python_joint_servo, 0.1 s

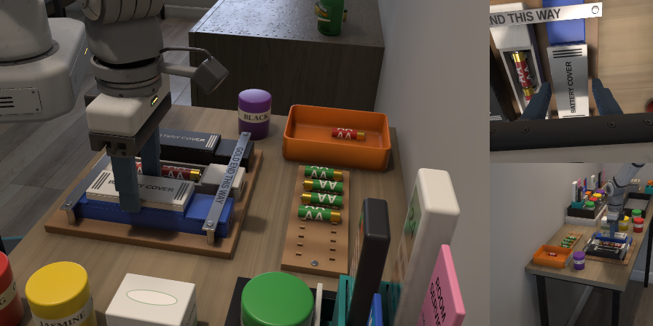R joints 62 33 106 0 41 -43, 307 -459 56, 0 1 -100, -33 -94 0, 56. Torso joints 451. Camera 350 -929 376, 14 83 -53, 99 -15 2
arm.servo_j([1.078, 0.582, 1.845, 0.002, 0.720, -0.744])
arm.gripper.move(0.056)
torso.move(0.451)

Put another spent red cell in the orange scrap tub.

arm.servo_j([1.078, 0.572, 1.843, 0.002, 0.732, -0.744])
